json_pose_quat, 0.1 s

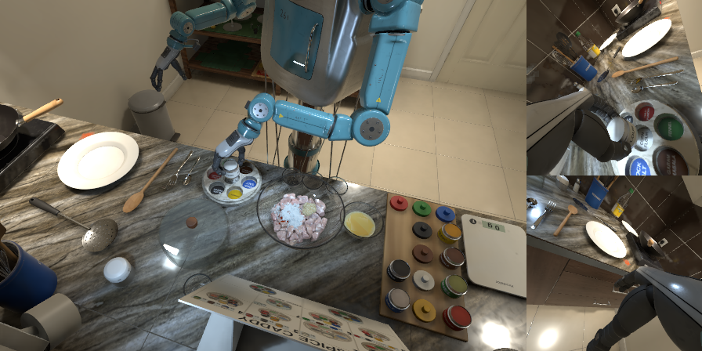R 382 -405 103, 0 0 -100, 100 0 0, 96, tips 15 -12 123, 21 106 124, 4 106 125. L 439 105 98, 0 1 -100, -99 17 1, 43, tips 16 -19 124, 24 -77 125, 7 -77 125. Base. Camera 728 645 796, -38 -50 -78, -79 61 -1
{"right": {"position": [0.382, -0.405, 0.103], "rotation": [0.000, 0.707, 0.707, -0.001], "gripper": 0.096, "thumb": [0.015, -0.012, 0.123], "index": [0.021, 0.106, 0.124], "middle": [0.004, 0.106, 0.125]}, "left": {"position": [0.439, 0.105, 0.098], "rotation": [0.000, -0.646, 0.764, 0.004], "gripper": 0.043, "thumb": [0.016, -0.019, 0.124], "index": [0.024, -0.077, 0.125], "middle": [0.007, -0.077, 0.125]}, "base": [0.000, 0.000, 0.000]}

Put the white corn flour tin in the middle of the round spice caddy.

{"left": {"position": [0.437, 0.091, 0.074], "rotation": [0.001, -0.646, 0.764, 0.002], "gripper": 0.029, "thumb": [0.017, -0.034, 0.121], "index": [0.023, -0.069, 0.124], "middle": [0.006, -0.070, 0.124]}}
